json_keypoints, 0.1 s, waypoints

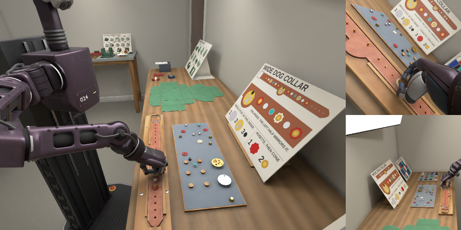R 458 -168 906, 0 -1 -100, 86 51 -1, 2, tips 14 28 90, 16 48 92, 6 36 58, -8 35 51, -18 34 46. Camera 642 -545 1339, -26 84 -48, 96 28 -4
{"arm": {"points": [458.5, -167.3, 1026.4, 448.8, -173.7, 906.5, 467.5, -162.5, 906.4], "thumb": [14.4, 28.1, 90.5], "index": [15.8, 48.5, 91.9], "middle": [5.5, 36.5, 57.9], "ring": [-8.3, 34.8, 51.1], "little": [-17.9, 34.0, 46.2]}}

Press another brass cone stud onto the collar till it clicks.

{"arm": {"points": [457.7, -167.6, 1030.2, 448.5, -173.6, 910.3, 466.2, -163.0, 910.1], "thumb": [15.4, 30.6, 89.8], "index": [16.1, 46.1, 90.8], "middle": [5.5, 36.5, 56.9], "ring": [-8.5, 34.0, 51.6], "little": [-17.6, 33.8, 46.8]}}
